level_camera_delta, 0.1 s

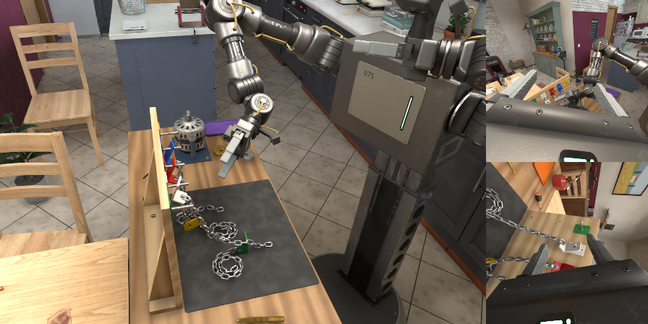R -37 569 745, -44 35 -83, 9 -90 -43, 74. L 240 235 683, -87 7 50, 49 33 81, 110. Base. Camera 872, 1 60 80, 100 -2 0

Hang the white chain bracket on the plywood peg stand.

R499500502500500500500 L499500502500500500500 B500500500
